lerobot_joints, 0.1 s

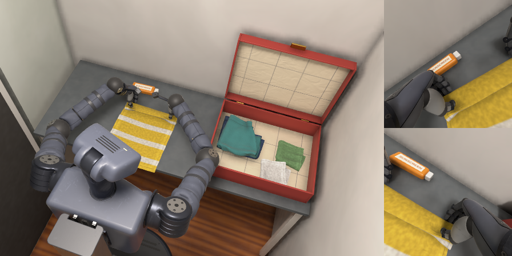R joints 67 9 -70 60 46 -69 52, 668 -9 20, -18 12 -98, 98 0 -18, 21, tips 15 29 124, 21 65 125, 4 65 125, -13 64 122, -28 66 109. L joints 53 28 -46 72 43 -71 32, 669 200 19, -14 -12 -98, -99 -1 14, 21, tips 15 -28 124, 21 -65 125, 4 -65 125, -13 -63 122, -27 -66 109. Torso joints 654. Base. Camera -316 -332 1484, 54 12 -83, 31 -95 7
{"right_j1.pos": 66.6, "right_j2.pos": 9.3, "right_j3.pos": -70.4, "right_j4.pos": 59.9, "right_j5.pos": 46.5, "right_j6.pos": -68.6, "right_j7.pos": 51.8, "right_grip.pos": 22, "right_thumb_x.pos": 15.2, "right_thumb_y.pos": 28.7, "right_thumb_z.pos": 124.4, "right_index_x.pos": 20.7, "right_index_y.pos": 65.3, "right_index_z.pos": 125.2, "right_middle_x.pos": 3.9, "right_middle_y.pos": 64.6, "right_middle_z.pos": 125.1, "right_ring_x.pos": -12.6, "right_ring_y.pos": 64.2, "right_ring_z.pos": 121.6, "right_little_x.pos": -27.9, "right_little_y.pos": 66.3, "right_little_z.pos": 109.1, "left_j1.pos": 52.6, "left_j2.pos": 28.3, "left_j3.pos": -46.4, "left_j4.pos": 72.3, "left_j5.pos": 42.9, "left_j6.pos": -71.3, "left_j7.pos": 32.0, "left_grip.pos": 22, "left_thumb_x.pos": 14.6, "left_thumb_y.pos": -28.4, "left_thumb_z.pos": 124.3, "left_index_x.pos": 21.1, "left_index_y.pos": -64.6, "left_index_z.pos": 125.2, "left_middle_x.pos": 3.8, "left_middle_y.pos": -65.0, "left_middle_z.pos": 125.0, "left_ring_x.pos": -12.7, "left_ring_y.pos": -63.2, "left_ring_z.pos": 121.9, "left_little_x.pos": -27.2, "left_little_y.pos": -66.2, "left_little_z.pos": 109.3, "t1.pos": 654.0, "forward.pos": 0.0, "left.pos": 0.0, "turn_left.pos": 0.0}

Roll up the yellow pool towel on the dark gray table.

{"right_j1.pos": 66.9, "right_j2.pos": 8.4, "right_j3.pos": -69.8, "right_j4.pos": 57.6, "right_j5.pos": 48.4, "right_j6.pos": -69.3, "right_j7.pos": 49.8, "right_grip.pos": 16, "right_thumb_x.pos": 15.7, "right_thumb_y.pos": 36.2, "right_thumb_z.pos": 121.9, "right_index_x.pos": 20.7, "right_index_y.pos": 61.7, "right_index_z.pos": 124.2, "right_middle_x.pos": 3.9, "right_middle_y.pos": 62.5, "right_middle_z.pos": 125.0, "right_ring_x.pos": -12.6, "right_ring_y.pos": 60.2, "right_ring_z.pos": 121.6, "right_little_x.pos": -27.9, "right_little_y.pos": 62.3, "right_little_z.pos": 109.1, "left_j1.pos": 52.6, "left_j2.pos": 28.1, "left_j3.pos": -46.5, "left_j4.pos": 71.8, "left_j5.pos": 43.2, "left_j6.pos": -71.7, "left_j7.pos": 31.8, "left_grip.pos": 14, "left_thumb_x.pos": 15.2, "left_thumb_y.pos": -34.2, "left_thumb_z.pos": 123.4, "left_index_x.pos": 21.1, "left_index_y.pos": -61.5, "left_index_z.pos": 125.2, "left_middle_x.pos": 3.8, "left_middle_y.pos": -61.9, "left_middle_z.pos": 125.0, "left_ring_x.pos": -12.7, "left_ring_y.pos": -60.8, "left_ring_z.pos": 121.9, "left_little_x.pos": -27.2, "left_little_y.pos": -62.7, "left_little_z.pos": 109.3, "t1.pos": 653.8, "forward.pos": 0.0, "left.pos": 0.0, "turn_left.pos": 0.0}
